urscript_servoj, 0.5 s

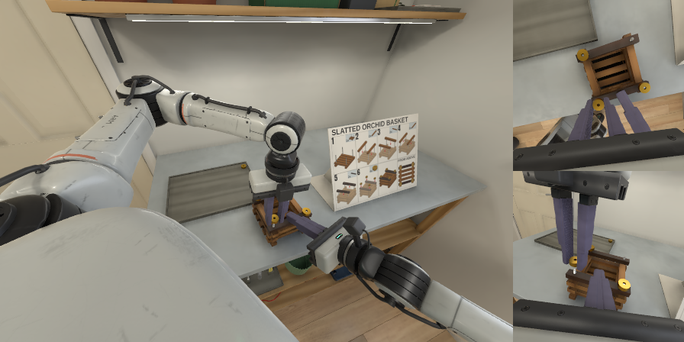R joints 70 22 -98 104 -139 16 -151, 417 183 100, 19 89 -41, 98 -21 1, 0. L joints 100 54 -99 124 94 -86 126, 368 210 122, -1 1 -100, 84 -55 -1, 24. Torso joints 396. Base. Head 43 40. Camera 132 57 524, 56 52 -64, 68 -73 0
servoj([1.2223, 0.3803, -1.7164, 1.8157, -2.4304, 0.2782, -2.6328]) # right
rq_move(255) # right
servoj([1.7418, 0.9480, -1.7300, 2.1639, 1.6473, -1.5078, 2.1988]) # left
rq_move(207) # left
set_torso([0.396])
set_base([0.000, 0.000, 0.0000])
set_head([0.7508, 0.6992])

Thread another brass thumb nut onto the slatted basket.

servoj([1.2261, 0.3774, -1.7239, 1.8122, -2.4245, 0.2846, -2.6326]) # right
servoj([1.7263, 0.9515, -1.7370, 2.1727, 1.6232, -1.4886, 2.2278]) # left
rq_move(255) # left
set_base([0.000, 0.000, 0.0001])
